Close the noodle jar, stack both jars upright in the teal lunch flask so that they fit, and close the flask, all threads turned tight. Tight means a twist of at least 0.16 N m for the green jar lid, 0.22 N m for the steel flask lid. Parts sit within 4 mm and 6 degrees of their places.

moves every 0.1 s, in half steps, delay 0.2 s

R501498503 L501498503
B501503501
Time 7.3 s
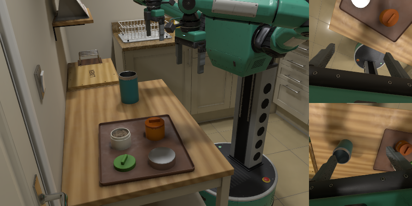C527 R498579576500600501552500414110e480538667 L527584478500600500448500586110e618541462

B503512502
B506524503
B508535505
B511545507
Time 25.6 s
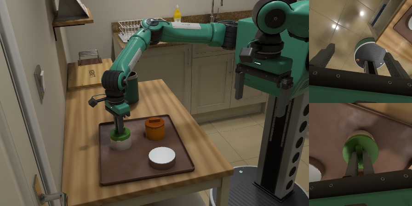C527 R460649483500600500453500588011e493568567 L562583403500600500442500581110e653541394

R503524502500600500500
R503524502500600500500
R503526502500596500500
R503526502500576500500
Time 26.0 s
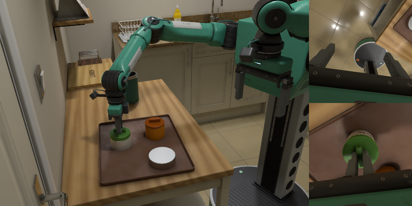C527 R460649483500600500515500599011e493567566 L562583403500600500442500582110e653541394

R504526500500554500500e502502485
R504526500500544500500
R503526502500542500500
R503526502500532500500
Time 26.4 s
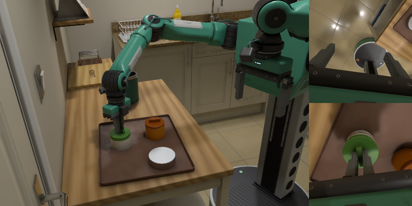C527 R460649483500600500561500579011e494565565 L562583403500600500442500582110e653541394

R499500502500500500500
hold
hold
hold
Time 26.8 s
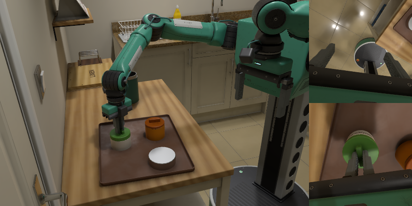C527 R459649483500600500569500572011e494564565 L561584403500600501442500581110e653541394

hold
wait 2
R502498501
R502498501500500500519
hold
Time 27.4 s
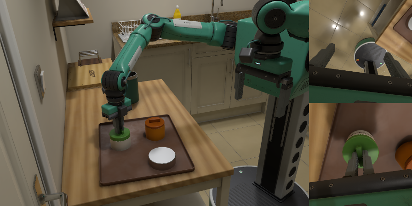C527 R459649483500600500569500572011e494564565 L561583403500600500442500581110e653541394

R501496503
hold
R502494504
R507482504500494500500
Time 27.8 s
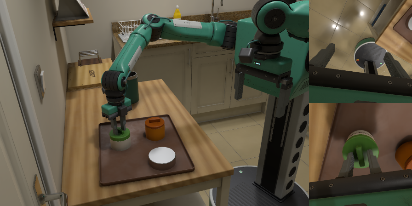C527 R459649483500600500569500572030e494564565 L561583403500600500442500582110e653541394

R513466506500484500500
R529460514500472500500
R548462521500462500500
R566464530500450500500
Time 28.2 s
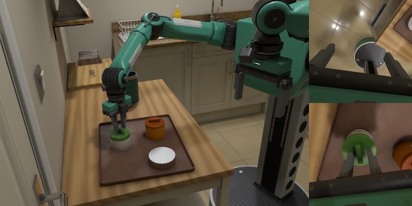C527 R461644484500600500563500577030e494560569 L561584403500600500442500582110e653541394

R579468536500444500510
R586476540500442500500
R584484539501442498500
R577494535501448498500e501490532
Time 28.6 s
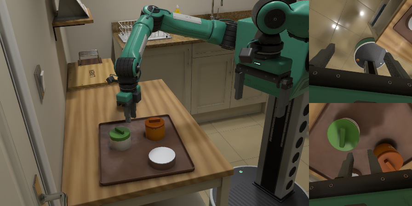C527 R474638489499600500536500593040e494555577 L561583403500600500442500581110e653541394

R566502530501456498500e501492524
R550506522500466500500
R535508515498478499500
R520506510499488497500
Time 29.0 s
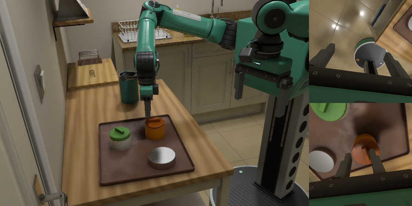C527 R490636496499600500497500600040e495552586 L561583403500600500442500581110e653541394

R507502504501496498500
R502498501
hold
R501502503500500500494
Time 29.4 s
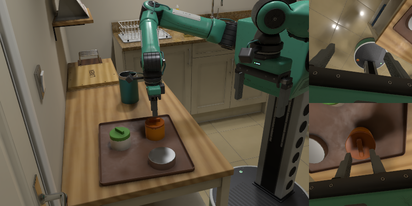C527 R495638498500600500486500599040e494552588 L561583403500600500442500582110e653541394

R501520503
R501540503
R502546501
R502538501
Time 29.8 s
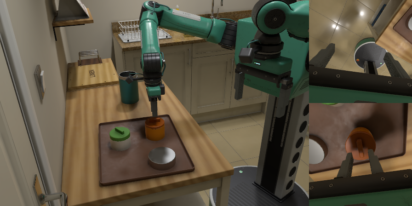C527 R495639499500600500486500599034e494553587 L562583403500600500442500582110e653541394

R502518501501500503500
R503504502
hold
R501498503500500500466
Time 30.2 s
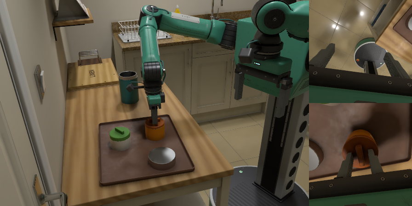C527 R495647498499600501486499599034e493557585 L561584403500600500442500582110e653541394

hold
hold
hold
hold
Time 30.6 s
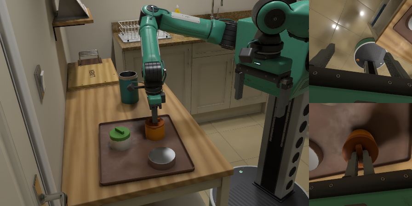C527 R495647499499600501486499599012e493557585 L561583403500600500442500581110e653541394

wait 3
R501500503
hold
hold
R498478506500504500500
R496454510498508499500
R493432522498514499500e511468528
R489422536500518500500
R484418551500520500500
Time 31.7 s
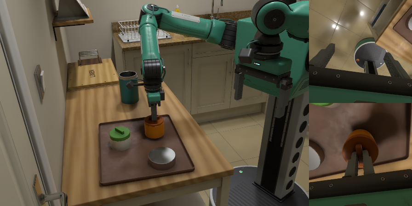C527 R494642500500600500491500600012e494553590 L561584403500600500442500582110e653541394

R478424564500520500500
R472432574500522500500
R471436579500522500500
R472442582500522500500
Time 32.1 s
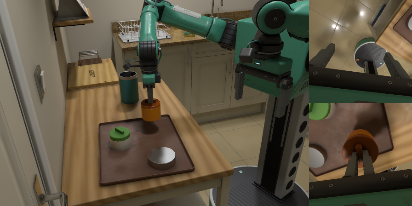C527 R490627510500600500504500600012e497548600 L562583403500600500442500582110e653541394

R470446585500522500500e524496574
R469452587500522500500e525500573
R468456588502522501500e524510570
R468460588502522501500
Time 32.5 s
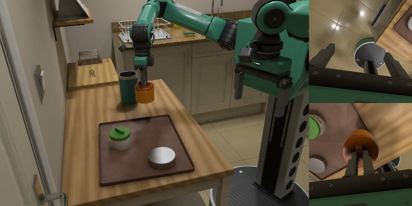C527 R483615527500600500520500598012e502547619 L561583403500600500442500581110e653541394

R467462590500522500500e522534566
R467466593500522500500e521542563
R466470595500522500500e525536558
R466474595500522500500e526530552
